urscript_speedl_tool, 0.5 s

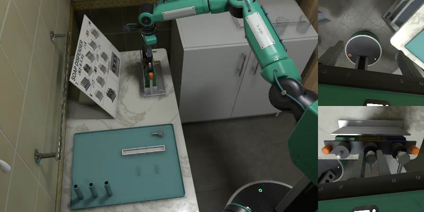R -50 991 1070, -1 100 1, -31 -1 95, 24. L 142 814 173, 0 100 0, -57 0 82, 110. Base. Camera 1175, 0 79 61, 100 0 0

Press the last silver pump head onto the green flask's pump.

speedl(in_tool([0.000, 0.000, -0.019, 0.00, 0.00, 0.01]), a=5) # right
rq_move(171) # right
speedl(in_tool([0.000, 0.000, 0.000, 0.00, 0.00, 0.00]), a=5) # left
rq_move(0) # left
set_base([0.000, 0.000, 0.000])
